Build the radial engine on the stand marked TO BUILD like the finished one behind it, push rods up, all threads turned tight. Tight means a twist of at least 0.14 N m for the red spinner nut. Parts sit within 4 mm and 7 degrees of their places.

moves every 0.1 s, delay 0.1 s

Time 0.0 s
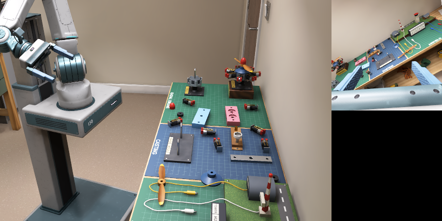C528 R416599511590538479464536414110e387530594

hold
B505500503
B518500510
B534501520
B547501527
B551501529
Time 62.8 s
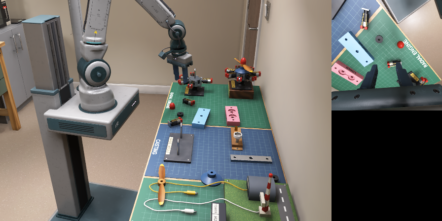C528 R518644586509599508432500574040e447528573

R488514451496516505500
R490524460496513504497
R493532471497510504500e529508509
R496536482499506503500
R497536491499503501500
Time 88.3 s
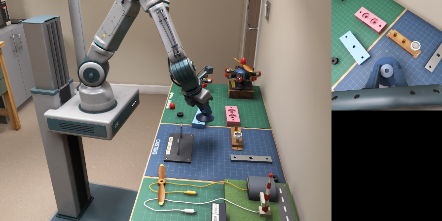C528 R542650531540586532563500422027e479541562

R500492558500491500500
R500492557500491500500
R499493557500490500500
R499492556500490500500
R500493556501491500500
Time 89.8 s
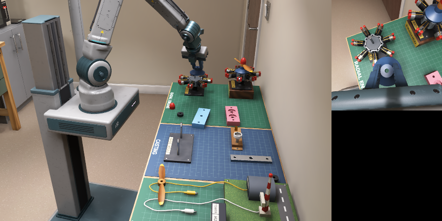C528 R540639621520586547592500462027e460533586

R499493556501491500500
R500497551500492500500
R500502544500493500500
R500510527
R500515511501498500500
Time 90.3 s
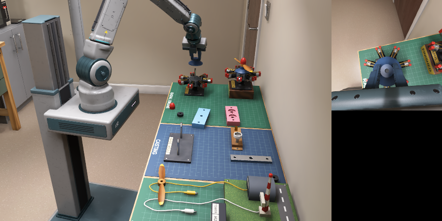C528 R539638648512586549597500475027e462537596

R500511501
hold
hold
hold
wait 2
R500500500500500499500
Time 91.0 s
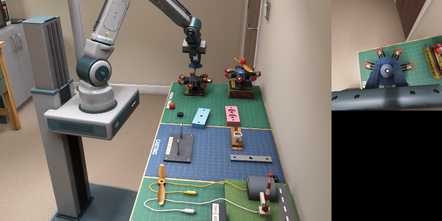C528 R539642649512586550597500476027e465539598

R500502500
R499504500
R500505499
R500504500
R500504500
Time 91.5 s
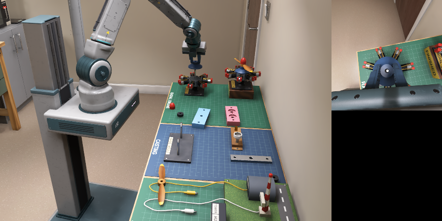C528 R539643649513586550597500476027e465539598

R500504500
R500504500
R500503500
R499503500
R500503500
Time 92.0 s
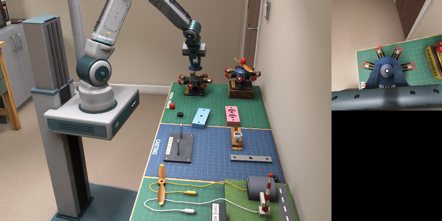C528 R539645649513586550597500476027e466540598

R500503500
R500503499
R500503499e499501504
R500503499
R499503500
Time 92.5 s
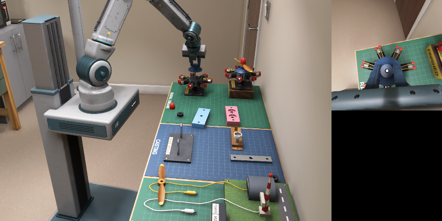C528 R539647649513586550597500476027e467541599

R500503500
R500503500
R500503500
R500504499
R500505500
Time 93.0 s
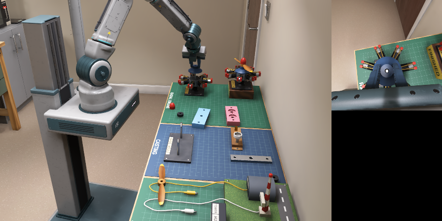C528 R539649649513586550597500476027e467541600

R500506500
R499505500
R499505500
R500505500
R500505499
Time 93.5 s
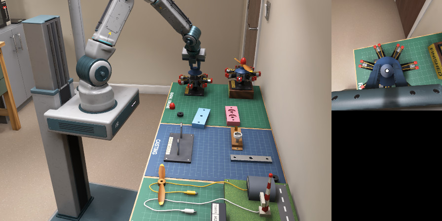C528 R539651649513586550597499476027e469542601

R500505499
R500505500
R500505500
R500505500
R500505500
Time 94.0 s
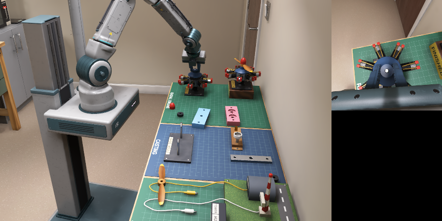C528 R539654649513586550597500476027e470543601

R500505500
R500505500
R500505499
R500505499
R500505500
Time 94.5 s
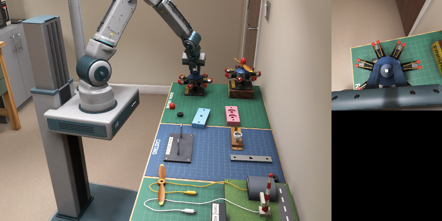C528 R539657649513586550597500476027e472544602

R500504500
hold
hold
R500501500500500500517
hold
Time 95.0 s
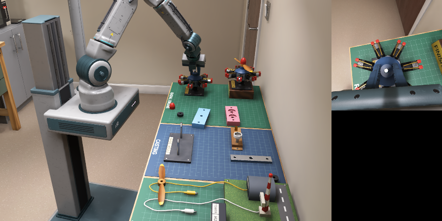C528 R539659649513586550597499476027e473545602

hold
hold
R499494499
R499484499
R497479489499500500500
